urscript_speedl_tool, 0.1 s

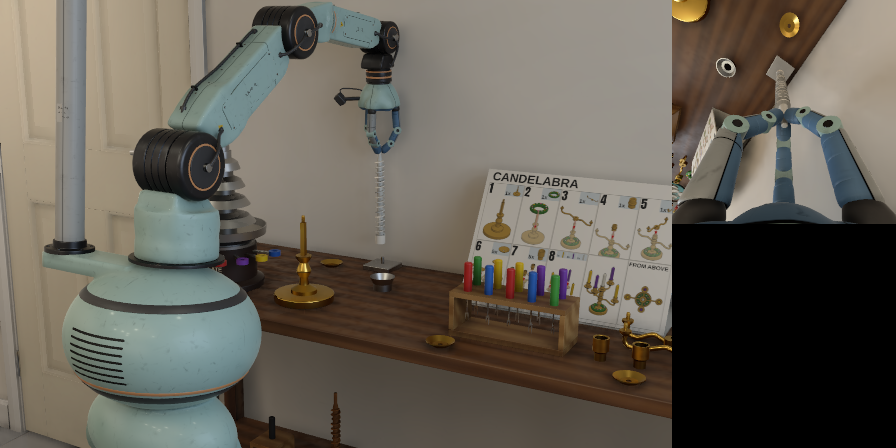R 100 333 2129, 2 100 4, 46 -5 89, 3, tips 0 -9 146, 8 4 146, -9 5 146. Base. Camera 626, 0 24 97, 100 0 0

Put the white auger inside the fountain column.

speedl(in_tool([0.104, -0.062, -0.199, -0.01, 0.01, -0.31]), a=5)
rq_move(255)
set_thumb([0.000, 0.000, 0.000])
set_index([0.000, 0.000, 0.000])
set_middle([0.000, 0.000, 0.000])
set_base([0.000, 0.000, 0.00])
